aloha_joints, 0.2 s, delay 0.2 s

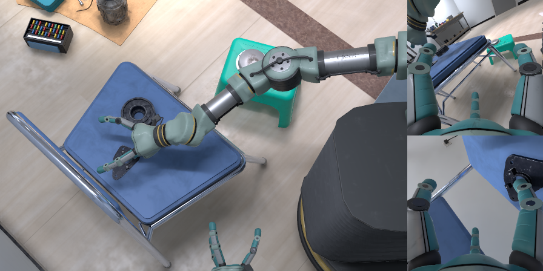R joints 75 10 -95 42 30 -37 -33, 846 -130 559, 89 0 -45, -23 87 -44, 142, tips 0 -82 146, 71 41 146, -71 41 146. L joints 43 24 -47 40 -73 99 130, 542 99 472, -1 -100 -7, -100 1 1, 142, tips 0 82 147, 71 -41 147, -71 -41 147. Torso joints 20. Camera 622 384 1878, -2 -38 -92, -100 4 0
[0.750, 0.419, -0.819, 0.706, -1.280, 1.725, 2.265, 1.00, 0.000, 0.082, 0.147, 0.071, -0.041, 0.147, -0.071, -0.041, 0.147, 1.308, 0.176, -1.650, 0.727, 0.524, -0.649, -0.583, 1.00, 0.000, -0.082, 0.146, 0.071, 0.041, 0.146, -0.071, 0.041, 0.146, 0.020]

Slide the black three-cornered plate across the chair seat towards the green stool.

[0.749, 0.421, -0.818, 0.712, -1.279, 1.722, 2.270, 1.00, 0.000, 0.082, 0.147, 0.071, -0.041, 0.147, -0.071, -0.041, 0.147, 1.363, 0.347, -1.692, 1.108, 0.794, -0.937, -0.550, 1.00, 0.000, -0.082, 0.147, 0.071, 0.041, 0.146, -0.071, 0.041, 0.146, 0.019]
